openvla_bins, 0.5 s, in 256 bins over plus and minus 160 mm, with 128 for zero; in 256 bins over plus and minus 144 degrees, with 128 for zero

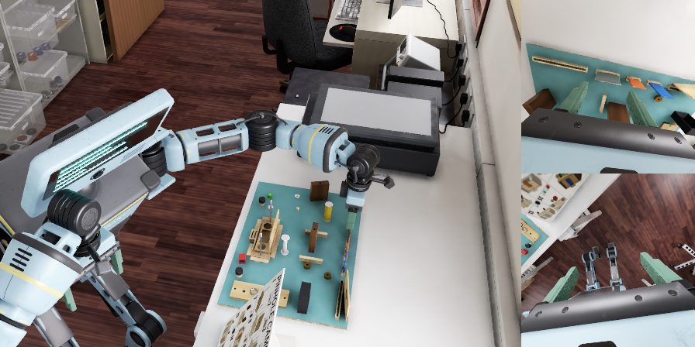R -338 229 1153, -1 76 65, -62 50 -61, 110. L 263 123 1636, -5 76 65, -23 63 -75, 70. Base. Camera 1257, 1 -76 -65

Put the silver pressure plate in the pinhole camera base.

128 128 128 128 128 128 255 127 146 144 128 128 128 163 128 128 128
